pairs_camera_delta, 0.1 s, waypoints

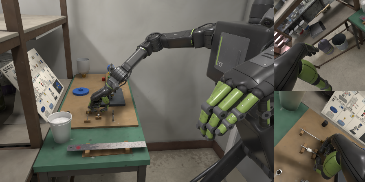R -191 109 1016, -3 94 34, -99 0 -10, 4, tips 18 33 107, 18 61 108, 6 43 75, -10 40 66, -21 39 59. L 169 56 347, -4 92 40, 98 -3 17, 96, tips 15 12 123, 21 -106 124, 4 -106 125, -13 -107 122, -28 -104 102. Base. Camera 534, 4 -92 -40

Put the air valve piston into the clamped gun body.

R: position x=+0 y=+0 z=+0 grip=-4 thumb thumb_x=+0 thumb_y=+5 thumb_z=+0 index index_x=+1 index_y=-5 index_z=+0 middle middle_x=+0 middle_y=+1 middle_z=+0 ring ring_x=+0 ring_y=+1 ring_z=+0 little little_x=+0 little_y=+0 little_z=+0 | L: position x=+0 y=+0 z=+0 rotation rx=+0.0 ry=+0.0 rz=+0.0 | base forward=+0 left=+0 turn_left=+0.0
